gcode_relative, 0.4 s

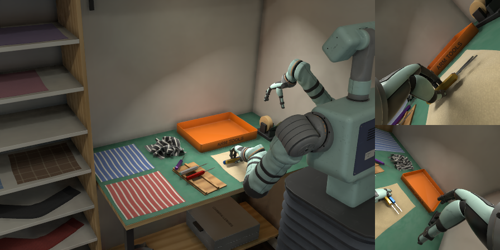R 505 -169 289, 0 0 -100, 100 0 0, 81, tips 13 -10 103, 18 89 104, 3 90 105. L 557 -13 25, 45 -5 -89, -89 12 -45, 11, tips 12 -29 104, 17 -52 105, 3 -53 105. Base. Camera -649 1158 1013, 72 -53 -44, -59 -81 2

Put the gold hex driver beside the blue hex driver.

T2 G91 G1 X0.0 Y0.0 Z-2.6 A0.0 B0.0 C0.0 S0.0
T2 M100 (thumb) -0.4 4.0 2.0
T2 M100 (index) 0.5 -2.6 0.9
T2 M100 (middle) -0.3 -2.0 1.4
